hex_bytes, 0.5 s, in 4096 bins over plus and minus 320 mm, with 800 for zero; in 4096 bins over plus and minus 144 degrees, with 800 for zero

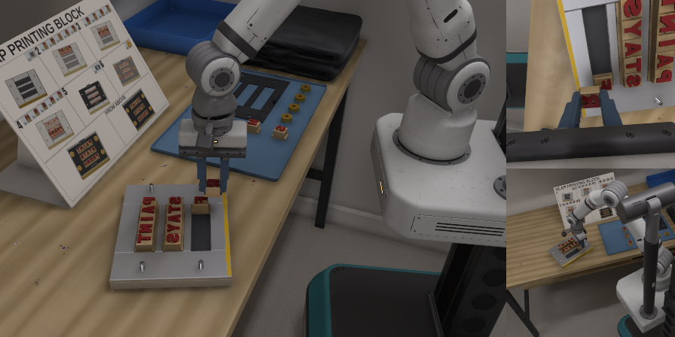R -44 581 747, 0 100 0, -100 0 -1, 25. Camera 655, 3 59 81, 100 -5 0

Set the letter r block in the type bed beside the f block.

8A58648127FE8007D2D3C
